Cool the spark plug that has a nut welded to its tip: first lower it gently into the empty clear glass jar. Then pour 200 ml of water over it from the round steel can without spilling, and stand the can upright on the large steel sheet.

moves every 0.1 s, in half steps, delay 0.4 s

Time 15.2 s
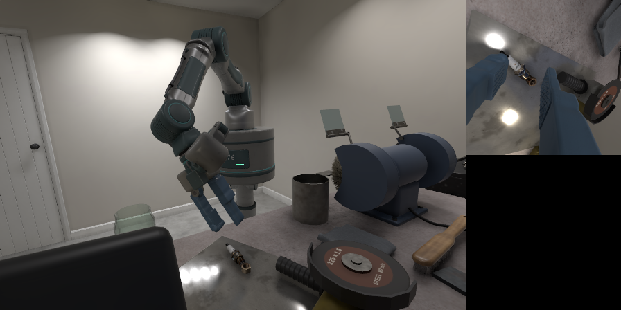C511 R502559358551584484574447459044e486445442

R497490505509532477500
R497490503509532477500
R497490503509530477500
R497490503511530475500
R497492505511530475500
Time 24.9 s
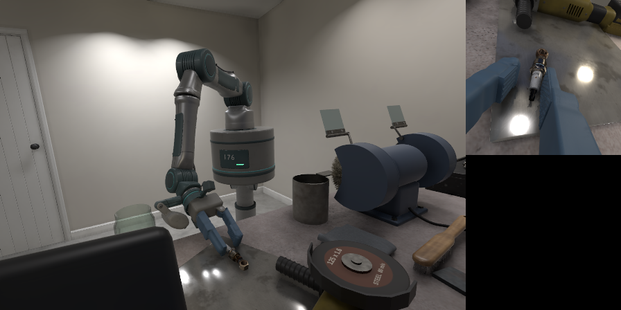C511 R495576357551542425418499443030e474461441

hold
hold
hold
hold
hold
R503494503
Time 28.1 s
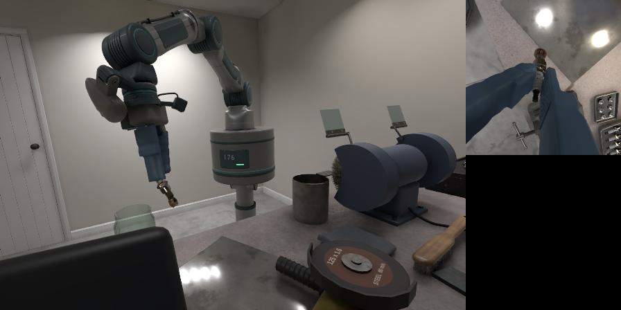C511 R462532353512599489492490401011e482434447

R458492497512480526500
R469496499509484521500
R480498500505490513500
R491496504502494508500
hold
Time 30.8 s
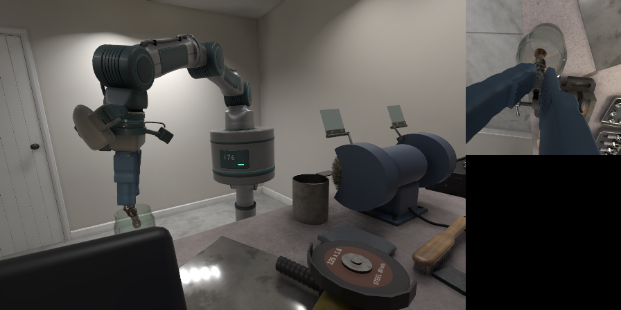C511 R446545353485599504519507402011e482457439

R501526506
R501516506
R501508504
hold
R501500506500500500510
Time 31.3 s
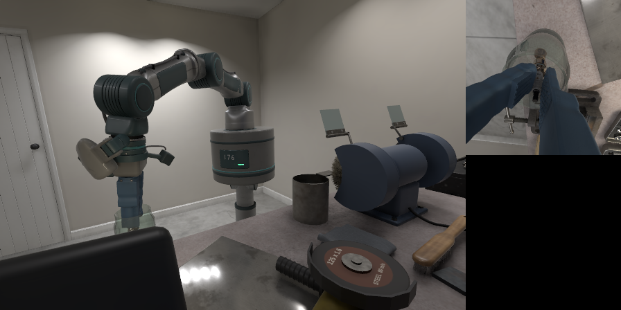C511 R447557353488599505520507402011e481465438

R503496505500500500504
hold
hold
R501496506
hold
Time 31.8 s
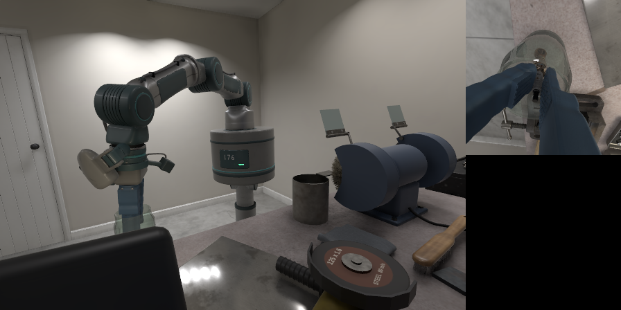C511 R447560353488599505520507402011e480468438

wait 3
R501486506
R501474506
R501454506
R501440506
R503430505
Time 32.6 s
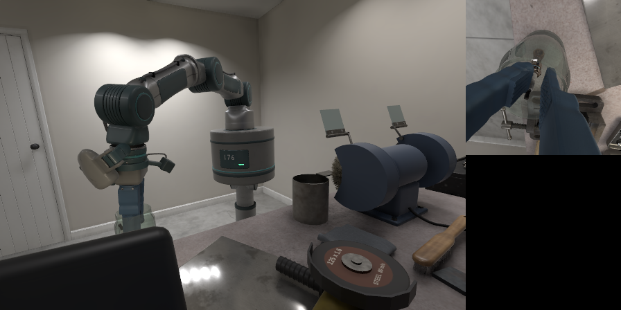C511 R447560353488599505520507402014e480468438

R506432507500502500500
R515444511500506500500
R526460517500510500500
R542478522500514498500
R555490527498520498500
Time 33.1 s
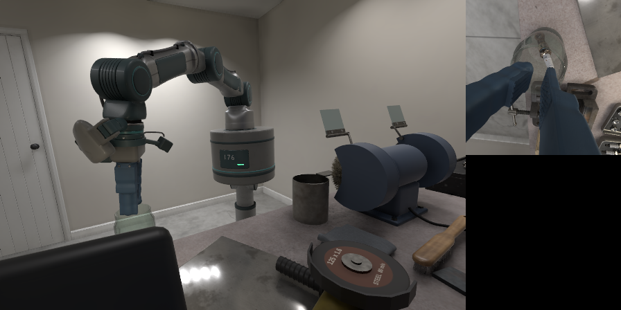C511 R447547353488599504520507402015e481460439

R567498532498526498500
R576500537498530498500
R586502538497534497500
R593502541497536497520
R598502544497538497500
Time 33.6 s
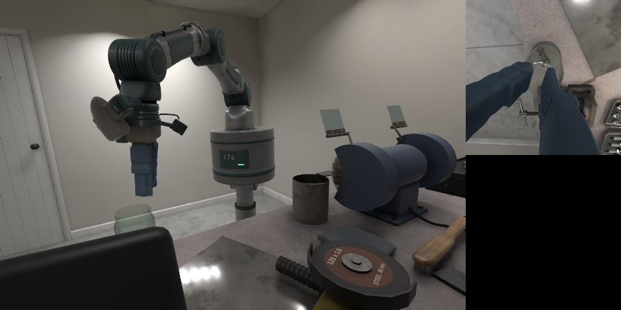C511 R456540357489599505507505400015e485446442

R600500545498540498500
R603502547497540497500
R605502547497540497500
R603502547497540497500
R600502545497540497500
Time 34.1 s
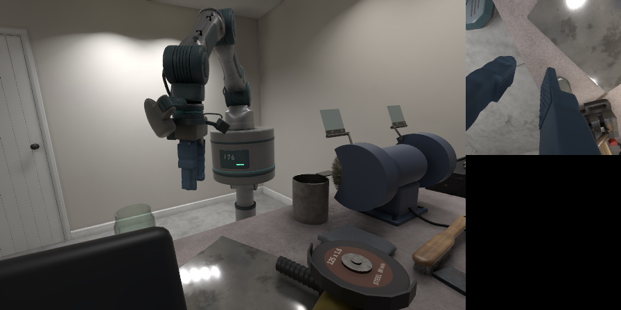C511 R479542367493600504476503403035e495430446

R600502545497540497500
R600502545497540497500
R600502545497540497500
R600502545497540497500
R600502543497540497500
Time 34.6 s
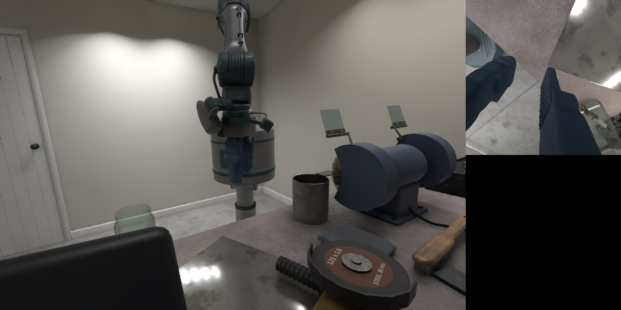C511 R505543378496600503444500417035e507420451

R595502542497538497500
R578500536497532497500
R557498528497524497500
R531498518499514496500
hold
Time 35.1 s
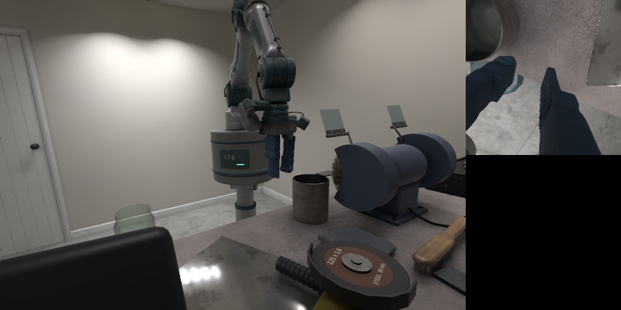C511 R531544389498600501418499442035e520413456

hold
hold
R499498504500500500500
hold
hold
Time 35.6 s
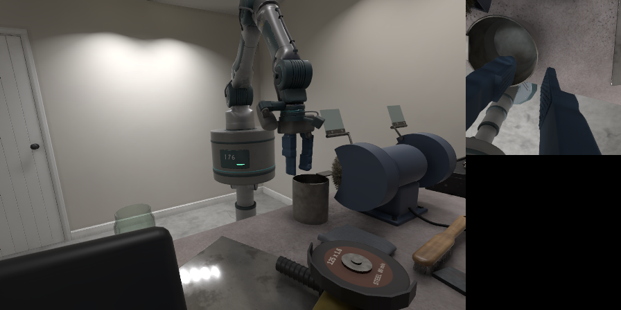C511 R541544393500600500411500455035e526411459

R502510502
R504528501
R507552503
R509564502
R509562504
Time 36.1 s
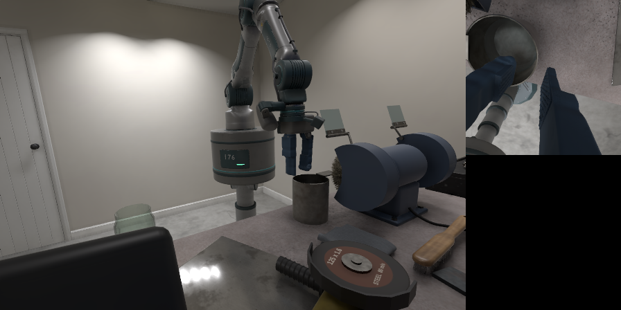C511 R541545393500600500411500455035e526411459

R507548505
R505534505
R503524505
R503514503
hold
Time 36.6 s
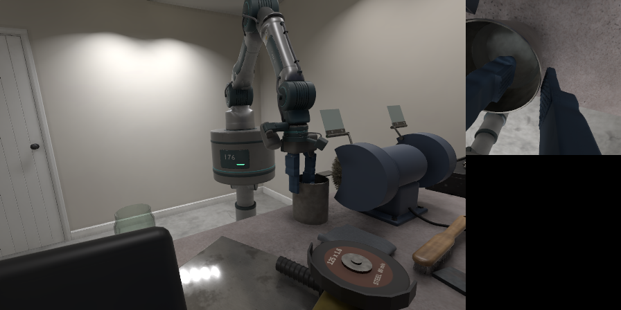C511 R543559393500600500411500455035e529419453

R498498502
R498496502500500500465
hold
hold
hold
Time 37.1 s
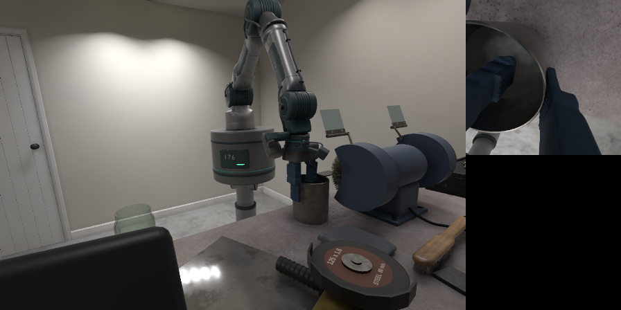C511 R544564394500600500411500455035e530423451

hold
hold
hold
hold
hold
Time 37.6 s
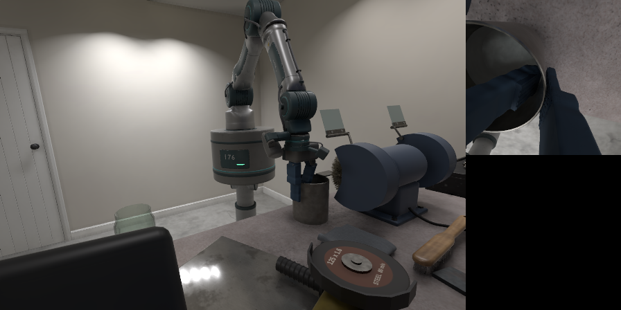C511 R544564394500600500411500455005e530423451

hold
R496496501
hold
hold
hold
R498496500
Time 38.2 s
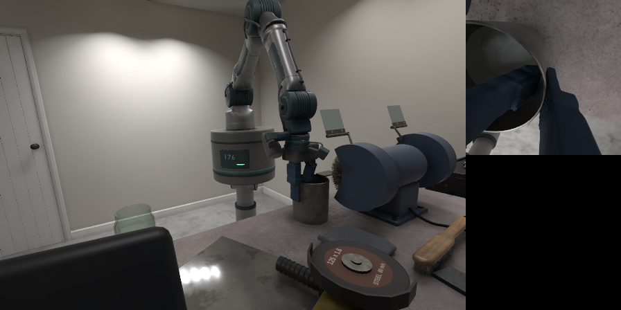C511 R544564394500600500411500455005e530423451

R496496501
R491494498
R487494497
R484492493
R482488494
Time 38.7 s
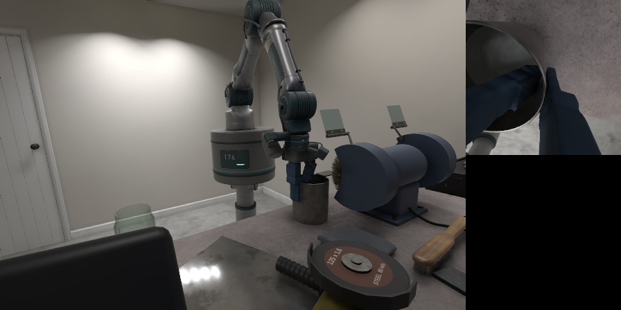C511 R544564393500600500411500455005e530423451

R477482491
R475474489
R469468482498496498500
R466460477498490498500
R459458472496484501500
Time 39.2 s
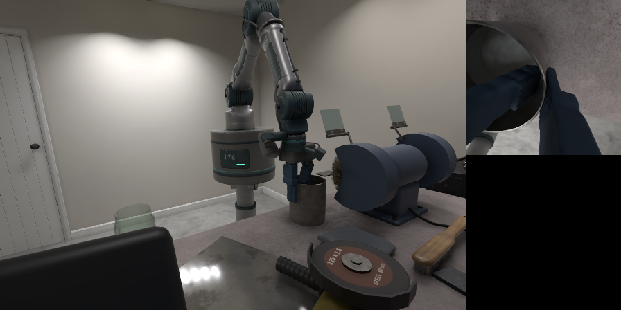C511 R541563392499600500410500455005e528423451

R453460463494480501500
R447464456490472502500
R444466451488468503500
R442468449488466503500
R441468447488466503500
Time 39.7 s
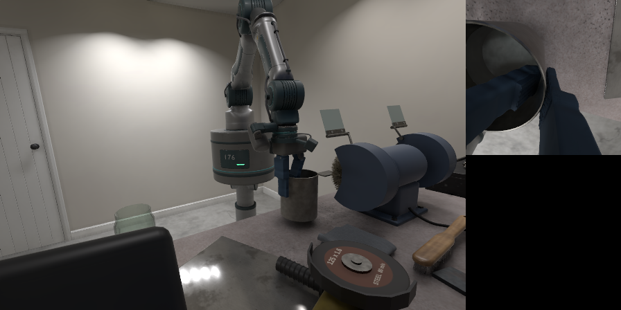C511 R533556386499600498414498450005e523420452

R441470447488464503500
R441470447486464503500
R441470447486464503500
R442470449486466503500
R442470449488466503500
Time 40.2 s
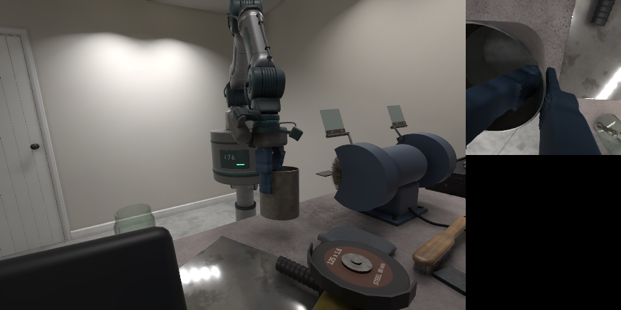C511 R519549373498599489431490428005e515420451

R442470449488464503500
R441472447488464503500
R441474447486464503500
R444474449486464503500
R444472449486464503500
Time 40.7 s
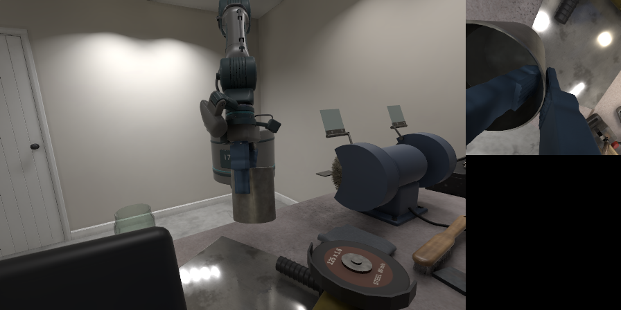C511 R504543359500597477457479412005e507421450

R442476451488466503500
R442476449489466505500
R444478451489464505500
R446476450486466503500
R449478454486468503500
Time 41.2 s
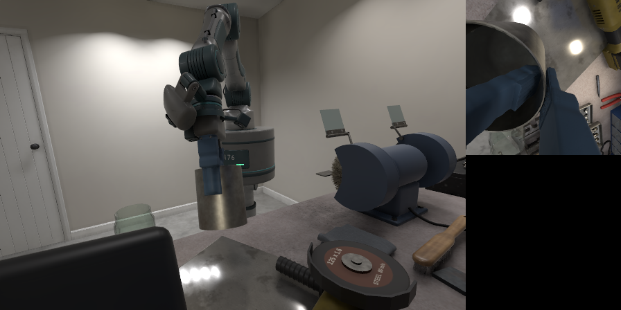C511 R490538345506594467487468406005e497427448

R452480459488470503500
R457482464491474504500
R463484469493478504500
R470486474492482502500
R475488481492484502500
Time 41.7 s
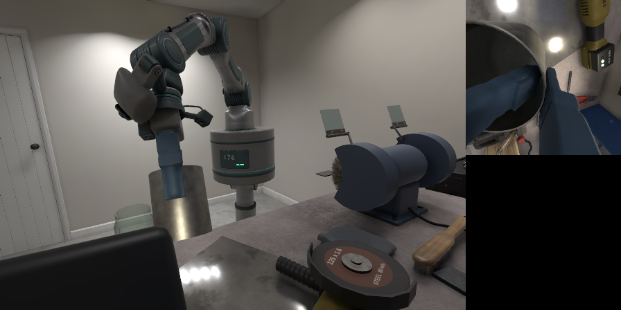C511 R476534331514591460516458411005e488438444

R481490490494488501500
R485488497494490501500
R488490503494494499500
R490490508493496497500
R493490516493498497500
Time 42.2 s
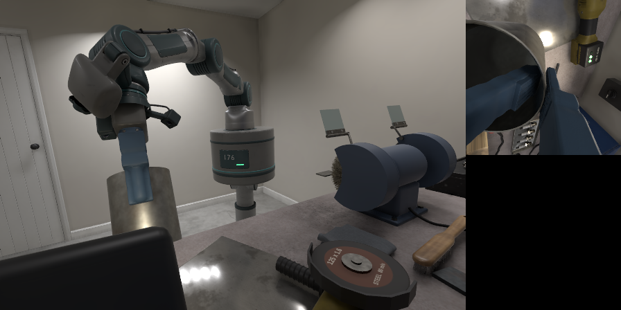C511 R467532322520588458534453419005e481455440

R496488517
R498490519496500499500
R499492515498500498500
hold
hold
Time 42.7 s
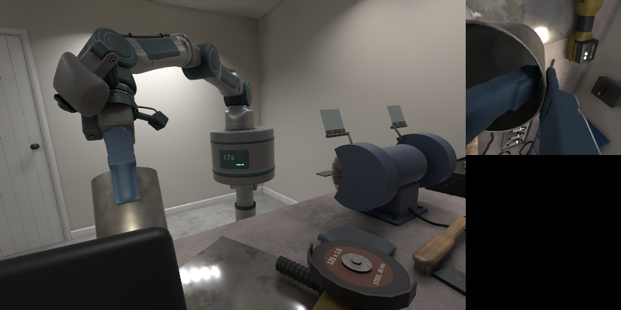C511 R463531321524585454538448424005e478455441

R501494506
hold
hold
hold
hold
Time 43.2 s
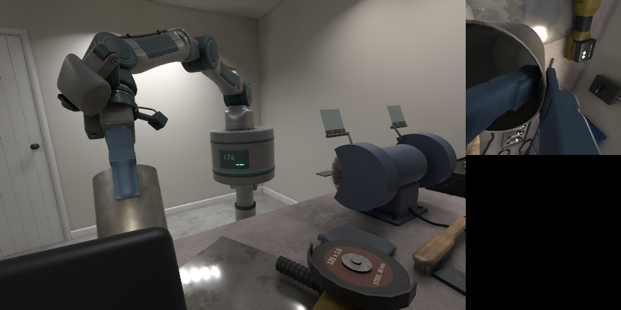C511 R463530323524584452538446425005e477450443

R506494507
hold
hold
hold
R494492518491500496500
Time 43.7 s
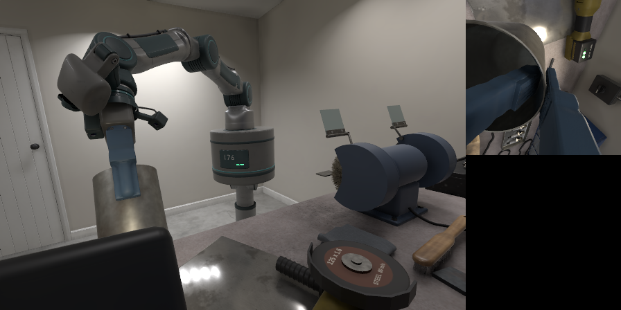C511 R463530323524584452538446425005e477450443

R488490529482500492500
R483490536479500490500
R487494532481498490500
R491500523484498491500
R494496518484500491500
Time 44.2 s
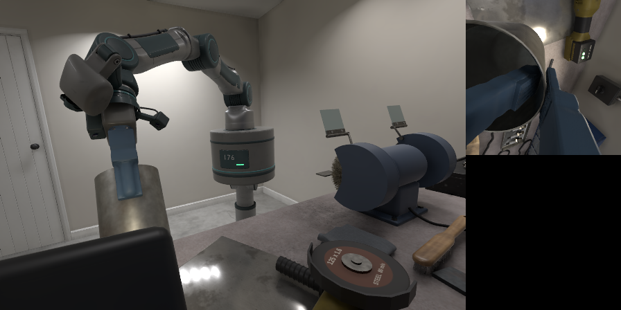C511 R463530324525583450537444426005e477447444

R497492515484500491500
R499488515484500491500
R499488513486500493500
R498488511487500495500
R500490508489500494500
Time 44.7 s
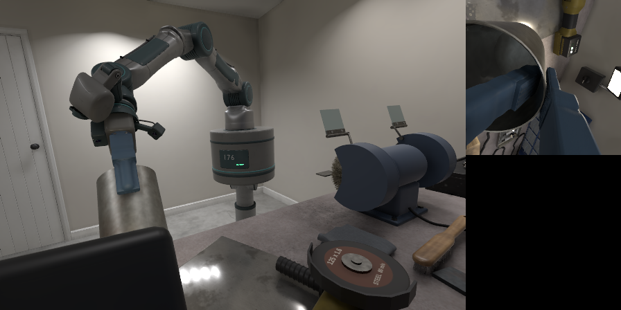C511 R460530330532570436532429437005e472438449

R499490506493500495500
R499492506495500497500
R502492508496500499500
R502494508496500499500
R501492506495500497500
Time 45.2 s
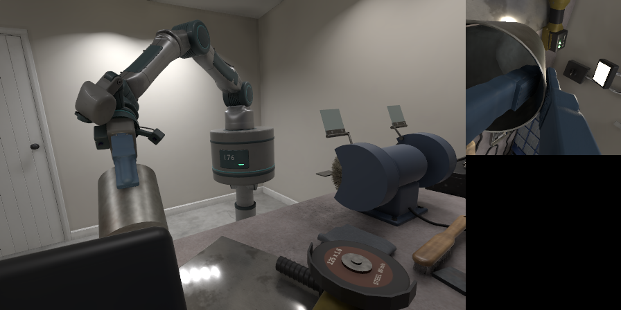C511 R459528331536559428527419447005e470436451

R499494506495500497500
R499494504495500497500
R501494506
R501492506496498499500
R501492506496500499500
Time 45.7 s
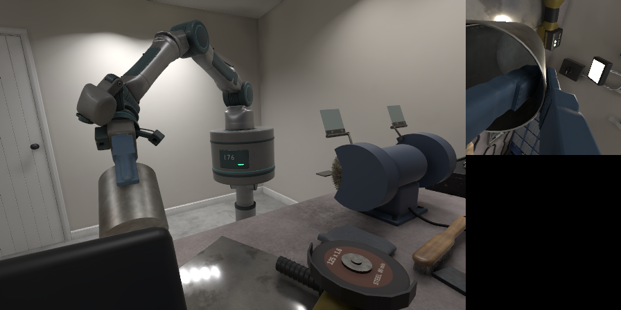C511 R459527332537555425525417451005e469436452

R501492506495500497500
R501492504495500497500
R501494506496500499500
R501494506496500499500
R501492506495500497500
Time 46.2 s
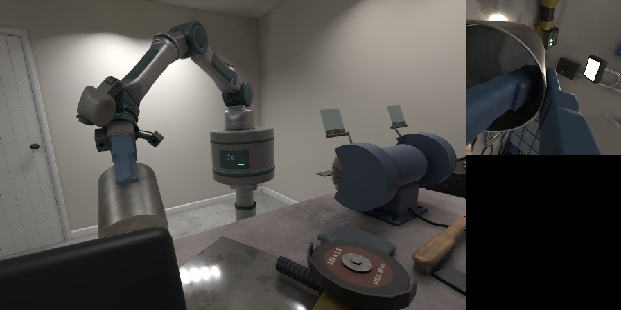C511 R458527333538552423523414454005e468436452

R501492506495500497500
R501494506496500499500
R501494504496500499500
R501494504495500497500
R501494506495500497500
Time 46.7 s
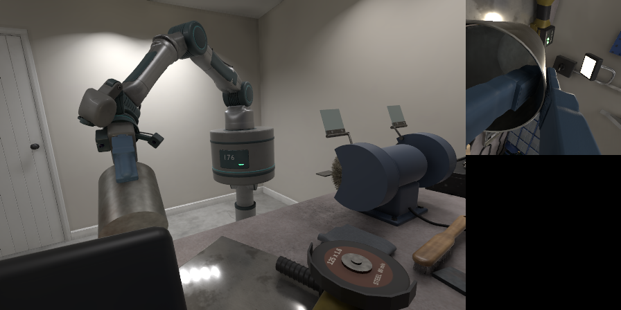C511 R458526333539548421521412457005e467436453

R499492506496500499500
R499492506496500499500
R499492506496500499500
R501494506495500497500
R501494506495500497500
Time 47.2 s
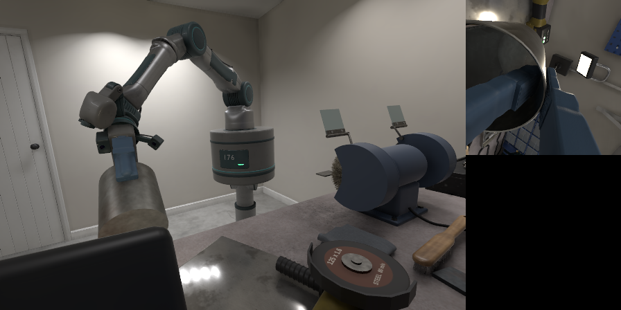C511 R458526334540544420519410461005e466437453

R499494506495500497500
R500492508
R501494506505498503500
R504498501512498508500
R508502492521500512500
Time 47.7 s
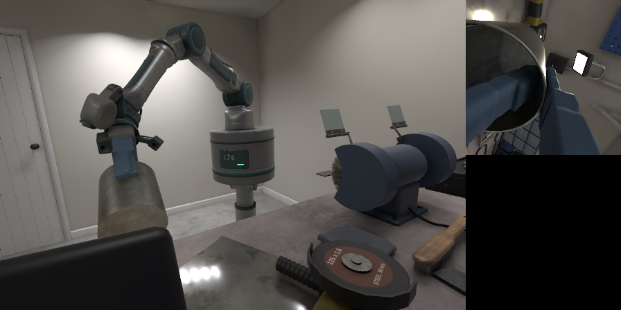C511 R457525335541540418518408464005e465437453

R512508489528500514500
R512508487530500516500
R508508488530500516500
R506506490528502514500
R505504493528502514500
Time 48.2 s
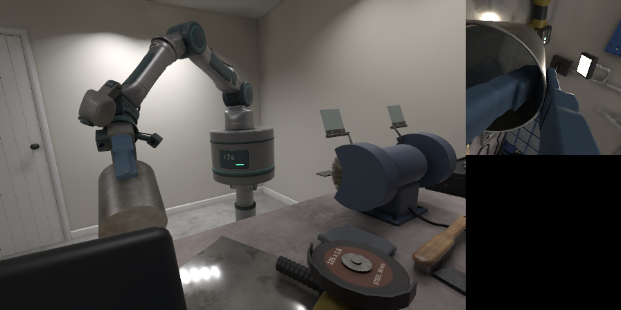C511 R457526335540548422522412457005e467436453

R505500495521502512500
R503498497514502509500
R502496502507500505500
hold
hold
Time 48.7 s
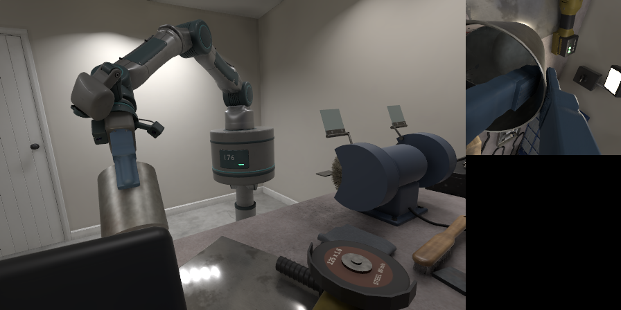C511 R459529331532572438532430436005e472437450

hold
hold
hold
hold
hold
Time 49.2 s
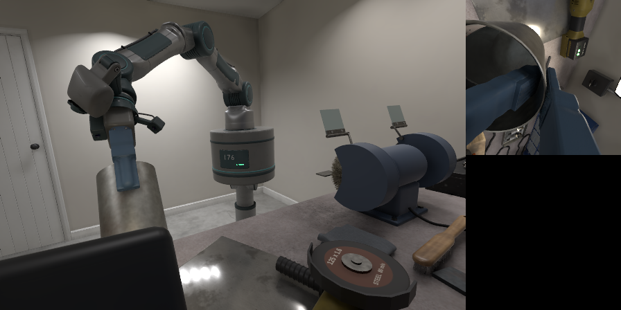C511 R459529331529577443535436431005e474438449

R500496502
hold
hold
hold
R504496501502500502500
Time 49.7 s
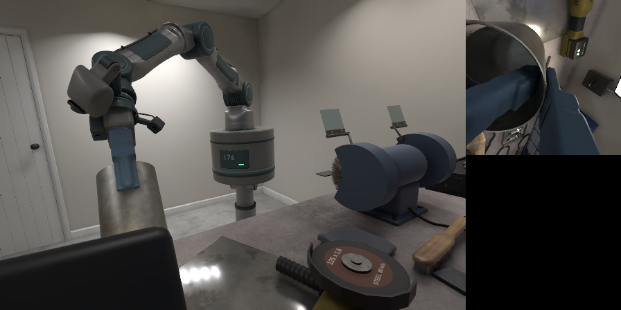C511 R459529331529577443535436431005e474438449

R507496496505500503500
R512498489507500505500
R517500484509500504500
R528504486512498508500
R539510493517496511500
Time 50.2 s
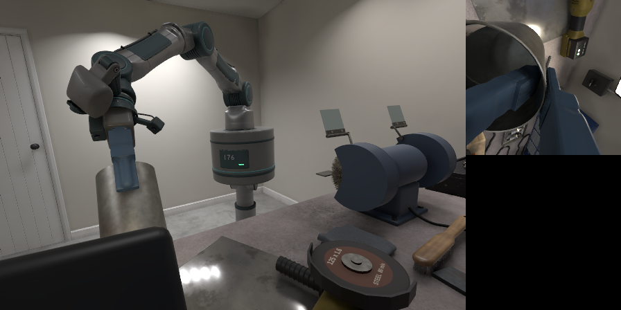C511 R459529330529577443535437431005e474439448

R553516509520494514500
R564522523522492516500
R573528533524488517500
R576534538527486519500
R578540540529486518500
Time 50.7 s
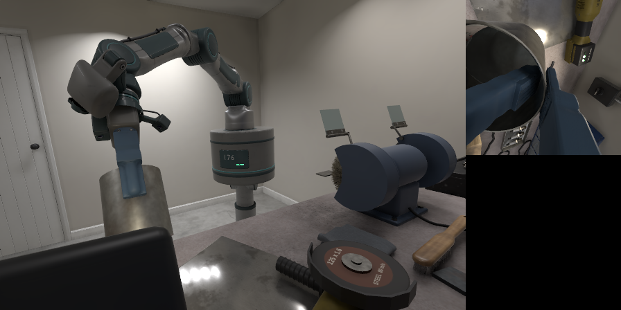C511 R465531327525584452539446426005e478445444

R579544542529486518500
R577546540529486518500
R575550541527486519500
R565550537524488515500
R554550531519490512500
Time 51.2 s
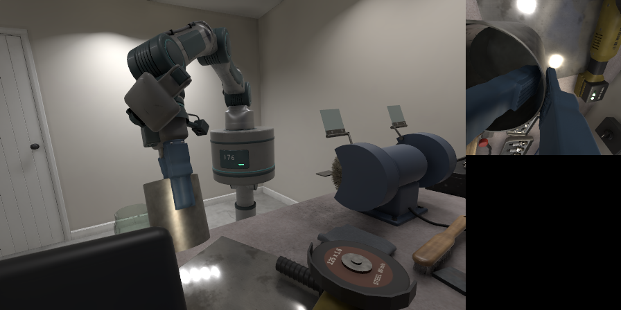C511 R483540334515595474554470421005e490447440

R536544523512494508500
R522540516507496505500
R508532510505498503500
R502526508
R499516504
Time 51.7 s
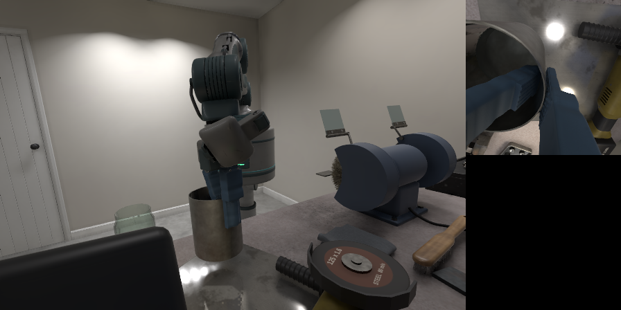C511 R500553342502600496565496424005e504457435

R499508504
R499502506
hold
R499500506
hold
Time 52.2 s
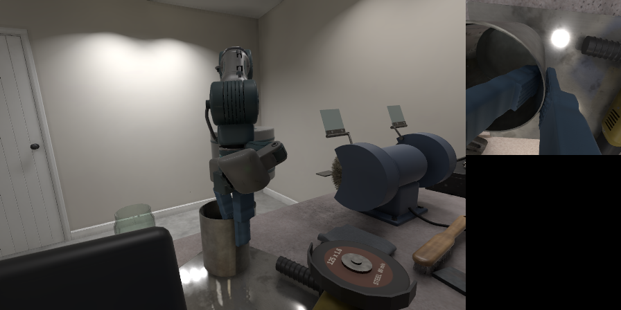C511 R503563343500600500566500425005e506465434

hold
R499502506500500500529
hold
hold
hold
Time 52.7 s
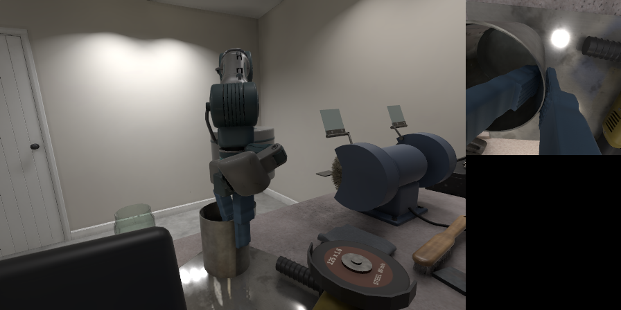C511 R503563344500600500566500425005e506466434

hold
hold
R500492502
R502486500
R504470499
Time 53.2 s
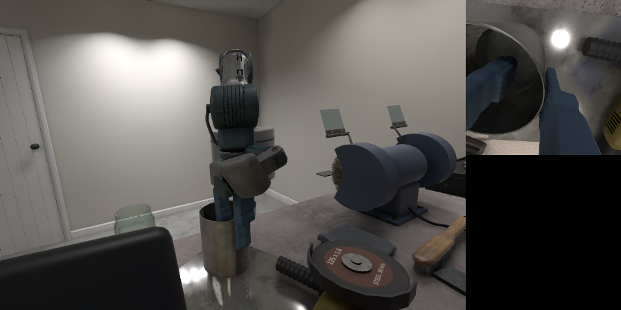C511 R503564344500600500566500425035e506466434

R504450501
R504424501
R502408502
R501406504500500500540
R499414506500500500540
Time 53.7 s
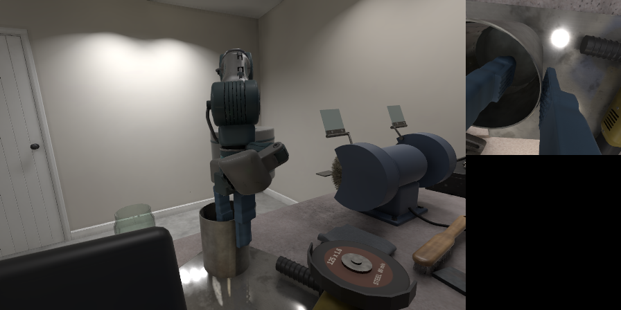C511 R504562343500600500566500425035e506466434

R499432506500500500540
R499452504500500500536
R499474504
hold
hold
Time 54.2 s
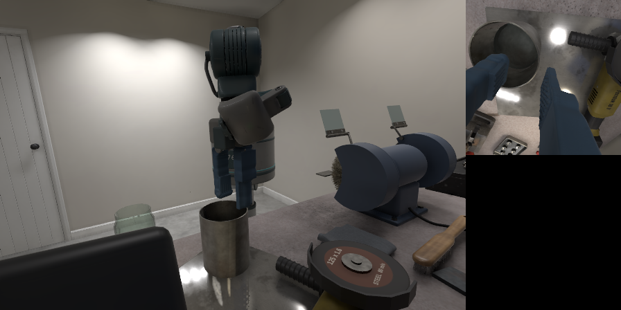C511 R505541342500600500566500425054e507454436

R499496506
hold
hold
hold
hold
